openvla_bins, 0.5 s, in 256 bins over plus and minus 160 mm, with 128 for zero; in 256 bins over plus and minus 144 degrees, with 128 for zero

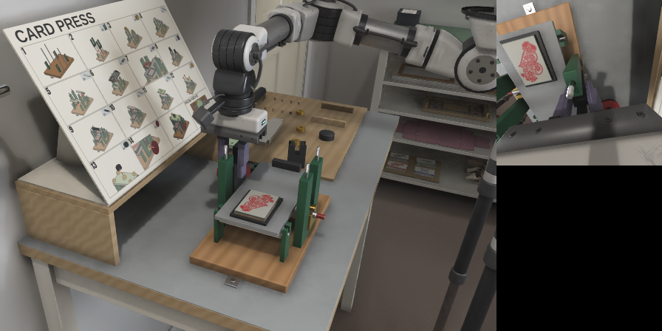R -29 6 878, -3 87 49, -92 -21 32, 25. Base. Camera 550, 4 -87 -48

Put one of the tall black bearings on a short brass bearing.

128 129 128 128 128 128 90 128 128 128
